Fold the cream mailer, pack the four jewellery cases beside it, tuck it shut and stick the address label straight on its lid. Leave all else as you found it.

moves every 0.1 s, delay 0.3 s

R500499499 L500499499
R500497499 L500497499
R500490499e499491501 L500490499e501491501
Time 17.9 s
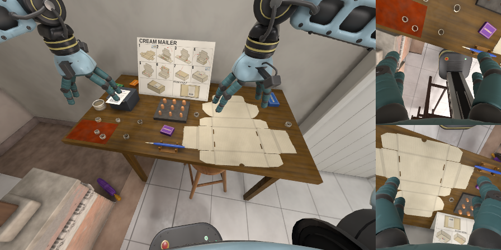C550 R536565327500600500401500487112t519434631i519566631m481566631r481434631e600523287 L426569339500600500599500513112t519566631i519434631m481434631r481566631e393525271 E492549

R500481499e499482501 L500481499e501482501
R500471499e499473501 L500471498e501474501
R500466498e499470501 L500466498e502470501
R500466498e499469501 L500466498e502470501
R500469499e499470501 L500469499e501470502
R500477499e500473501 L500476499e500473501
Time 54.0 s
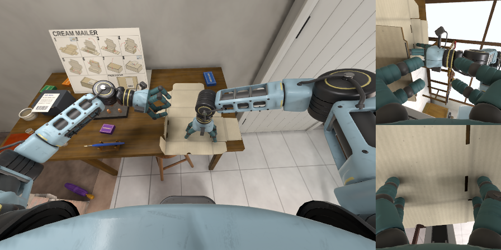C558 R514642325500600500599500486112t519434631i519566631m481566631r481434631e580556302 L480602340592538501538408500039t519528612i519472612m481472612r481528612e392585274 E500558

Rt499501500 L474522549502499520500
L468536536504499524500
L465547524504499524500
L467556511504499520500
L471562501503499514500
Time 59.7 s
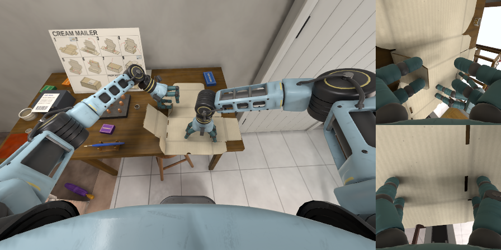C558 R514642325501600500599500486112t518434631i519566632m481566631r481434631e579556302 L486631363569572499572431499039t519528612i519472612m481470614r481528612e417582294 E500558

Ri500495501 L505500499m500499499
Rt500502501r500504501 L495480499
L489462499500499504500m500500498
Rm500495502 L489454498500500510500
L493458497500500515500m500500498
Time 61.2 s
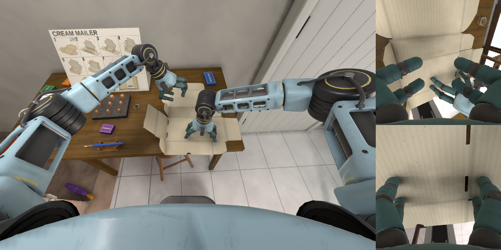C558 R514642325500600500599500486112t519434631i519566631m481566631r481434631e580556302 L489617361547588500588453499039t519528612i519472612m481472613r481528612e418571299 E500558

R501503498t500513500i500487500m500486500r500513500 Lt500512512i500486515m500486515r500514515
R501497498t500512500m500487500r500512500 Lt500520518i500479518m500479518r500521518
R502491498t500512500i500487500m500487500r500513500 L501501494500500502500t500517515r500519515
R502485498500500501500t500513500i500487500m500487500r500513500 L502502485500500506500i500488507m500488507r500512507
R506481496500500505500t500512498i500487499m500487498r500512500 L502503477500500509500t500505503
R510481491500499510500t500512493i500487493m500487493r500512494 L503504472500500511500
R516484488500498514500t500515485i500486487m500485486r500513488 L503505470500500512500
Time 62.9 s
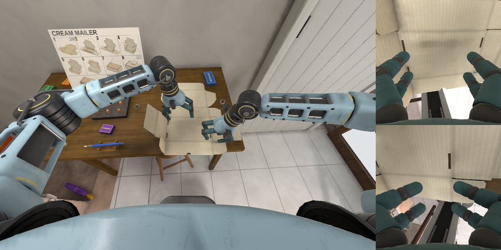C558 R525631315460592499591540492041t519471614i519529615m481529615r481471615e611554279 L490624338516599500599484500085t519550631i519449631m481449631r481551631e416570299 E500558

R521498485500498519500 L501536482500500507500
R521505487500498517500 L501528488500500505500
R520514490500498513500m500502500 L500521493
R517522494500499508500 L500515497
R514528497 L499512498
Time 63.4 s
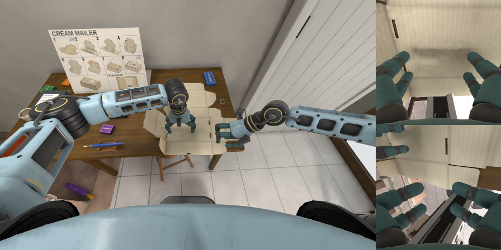C558 R532628310438578497578562495038t519473612i519527612m481527612r481473612e620557263 L491638329502600500600498499085t519550631i519449631m481449631r481551631e420574299 E500558

R510525498500500502500 L499510498
hold
hold
R500503500 L498509499t500501500
Lm500501501r500500501
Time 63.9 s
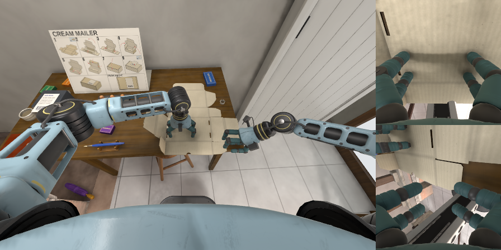C558 R538636308430572497572569495039t519472612i519528612m481528612r481472612e621560261 L491642329500600501600500499085t519550631i519449631m481449631r481551631e421576299 E500558

hold
Li500500501
Lm500501501
hold
R498499500 Lt500502500
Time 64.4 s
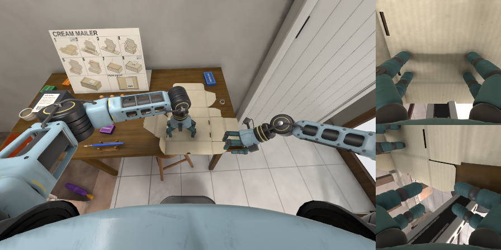C558 R539638308430572497572570495039t519472612i519528612m481528612r481472612e621560261 L491642329500600500600500499085t519550631i519449631m481449631r481551631e421576300 E500558

hold
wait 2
R498507500 Lm500501501
R496513500
R495514500
R495510501 Lm500502501
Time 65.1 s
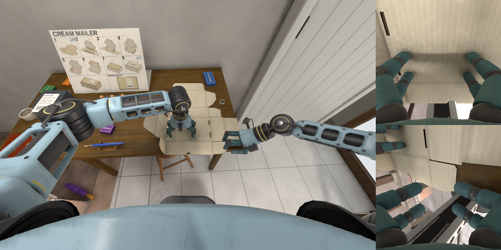C558 R538638308430572497572569495039t519472612i519528612m481528612r481472612e621560261 L491642329500600500600500499085t519550631i519449631m481449631r481551631e422576300 E500558

R494505501
R492502500
R491501500
R491500500i500502501
R493500500 Lm500502500
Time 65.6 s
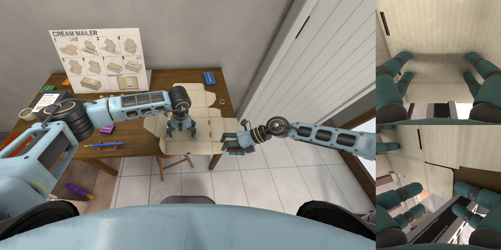C558 R537641309430572497572569495039t519472612i519527612m481528612r481472612e619562263 L491642329500600500600500499085t519550631i519450631m481449631r481551631e422576300 E500558

hold
R496499499 Lt500502500
R496498499i500502502
R496495499 Li500501500
R495492499501499500500
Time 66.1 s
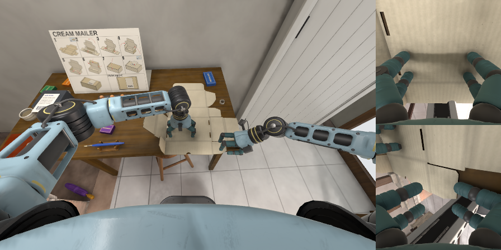C558 R535641309431572497572569495039t519472612i519528612m481528612r481472612e619562264 L491642329500600500600500499085t519551631i519449631m481449631r481550631e421576300 E500558

R494487499
R492482499502500501500
R488477499502500501500i500498499
R483475499503500501500i500498498 Li500501500
R475474499503499501500i500497498 Lt500501500m500503501
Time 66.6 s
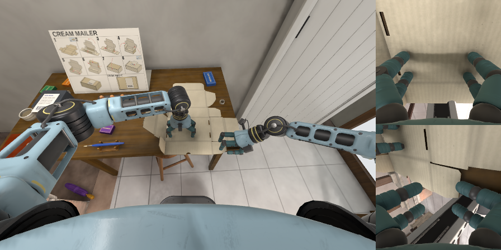C558 R535639308431572497573569496042t519472612i519531614m481528612r481472612e619560263 L491642329500600500600500499086t519551631i519449631m481449631r481550631e421576299 E500558

R469477499503499501500e495494513
R464482499
R462489500 Lt501500500
R463499500i500503503
R465507500i500505503 Lt500499500m500503501
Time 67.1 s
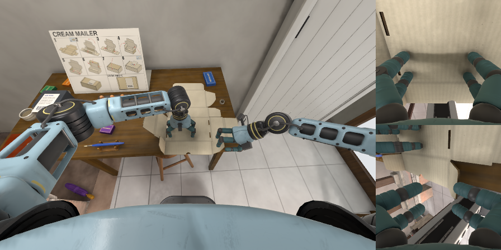C558 R528629309431573501573569499037t519472612i519526610m481528612r481472612e619558265 L491642329500600500600500499086t519551631i519449631m481449631r481551631e421576300 E500558

R468513500i500507504
R471516500i500510505
R473517500i500511505
R476517499 Li500501501
R480517499 Lt500498500
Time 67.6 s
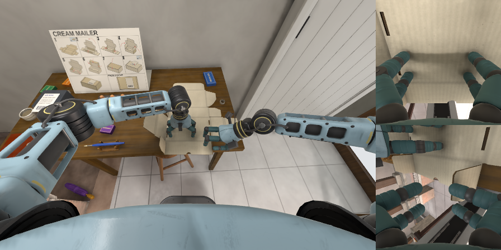C558 R516630309431572501572569499037t519472612i519525611m481528612r481472612e614560275 L491642329500600500600500499086t519552631i519450631m481449631r481551631e422576300 E500558

R484517499
R488515499
R492513500i500502499 Lm500503501
hold
R499501500i500501499 Lr500499501
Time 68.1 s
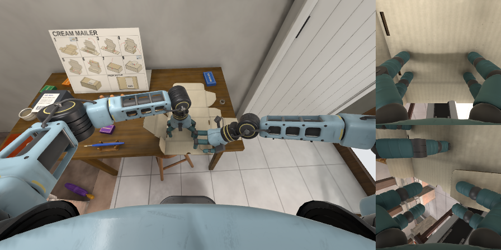C558 R508636308431572500572569499042t519472612i519531614m481528612r481472612e608563281 L491642329500600500600500499085t519551631i519450631m481449631r481551631e422576300 E500558

R508481500 Lt500499501
R517461502i500502499
R527451512
R534453524i500501499 Li500500501
R538467540i500500499
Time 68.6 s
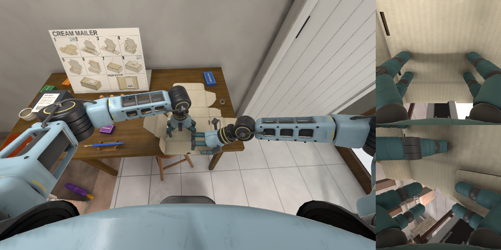C558 R508634308431572501572569499041t519472612i519529613m481528612r481472612e610562280 L491642329500600500600500499085t519551631i519450631m481449631r481551631e422576299 E500558

R539481552e504492496
R538494561 Lt499499500
R536502566501500500500 Li500501500
R532509568502500500500
R528514569503500500500 Lm500504501
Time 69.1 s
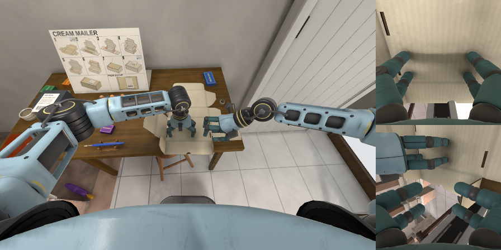C558 R521622321431572501572569499039t519472612i519528612m481528612r481472612e614557275 L491642329500600501600500499085t519550631i519449632m481449631r481551631e422576300 E500558

R525517570504500500500
R524521568
R520530560504501499500 Lt501500500
R516539548 Lt501500500
R510534530 Lm500504500
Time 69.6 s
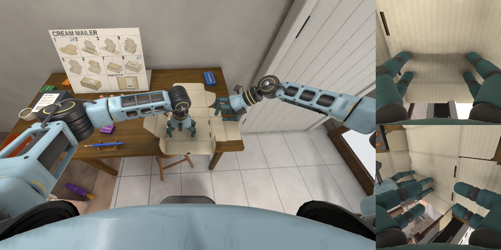C558 R534627349430572502572570502039t519472612i519528612m481528612r481472612e605563284 L491642329500600500600500499085t518550631i519449631m481449631r481551631e422576299 E500558

R505522516 Lr500499500
R502511506501501499500
R500504502
hold
hold
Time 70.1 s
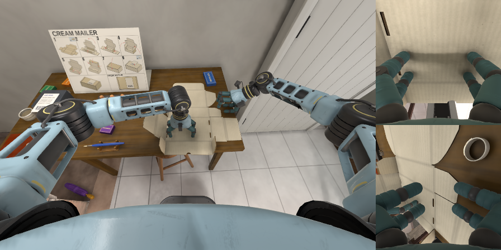C558 R539637362430572504572570503039t519472612i519528612m481528612r481472612e595569291 L491642329500600500600500499085t519551631i519450631m481449631r481551631e422576299 E500558

Lt499500500m500504501
hold
Lr500498501
R500501500
hold
Lt500499500
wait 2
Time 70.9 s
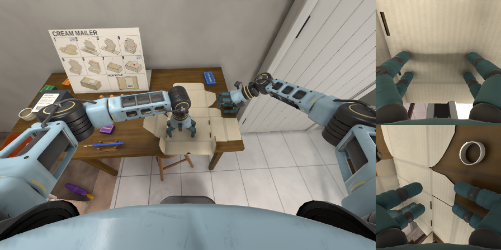C558 R539638362431572504572569503039t519472612i519528612m481528612r481472612e595570291 L491642329500600500600500499085t518551631i519450631m481449631r481551631e422576299 E500558

R499507500
R498513500
R497514500 Li500500501
R496510501 Li500500501
R494505500 Li500500501
R492502500 Lt501499501i500501500m500504501r500498501
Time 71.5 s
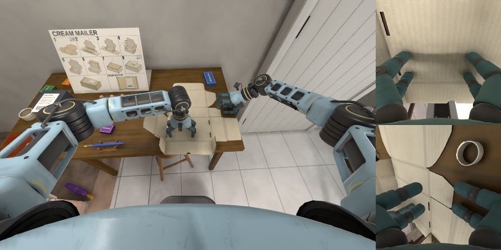C558 R538640362431572504572569503039t519472612i519528612m481528612r481472612e594571291 L491642329500600500600500499085t518551631i519449631m481449631r481551631e422575299 E500558

R491501500 Li500501500
R491501500 Lt501500501i500501500
R493501500m500502501 Li500501500
Li500501500
R496500499m500502502 Li500500501
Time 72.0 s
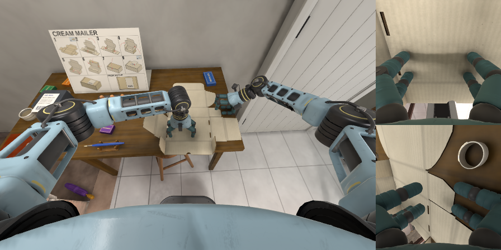C558 R536641362431572504572569503039t519472612i519528612m481527612r481472612e592572292 L491642329500600500600500499085t519551631i519449631m481449631r481551631e422576299 E500558

R496499499 Li500501500
R496496500m500502502 Lt501500500i500501500r500498501
R496492500499500501500
R495487500
R493482500498500501500
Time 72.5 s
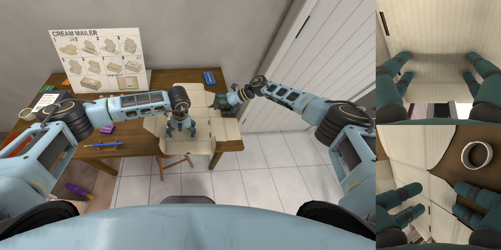C558 R535641362431572504572569503039t519472612i519528612m481529613r481472612e592571292 L491642329500600500600500499085t519550631i519449631m481449631r481550631e421576299 E500558

R488477500498500501500m500499499
R483475500497500500500e499485505 Lm500505502
R475474500497500501500m500498498
R469476500497500501500 Lr500498500
R463483500 Lt500501499m500505501
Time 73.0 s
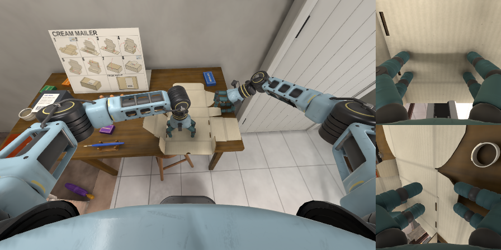C558 R534634362431572502572569502039t519472612i519528612m481530614r481472612e593568293 L491642329500600500600500499085t519550631i519449631m481449631r481550631e421576299 E500558

R461490500 Li500500501
R462500500m500503503 Li500499500m500505501
R465508500m500505504 Lr500498501
R468514499m500507505 Li500499500
R472517500500501500500m500510506 Lt500500501
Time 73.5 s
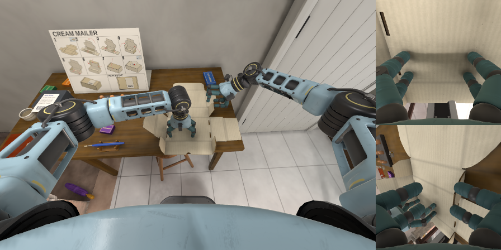C558 R522627363431572500572569500039t519472612i519528612m481523609r481472612e590565296 L491642329499600500600501499085t519551631i519450631m481449631r481551631e422576300 E500558

R474518500m500510504
R476517500m500506502
R480517499 Lt499500500
R484517499
R489515500m500502500 Lr500497501
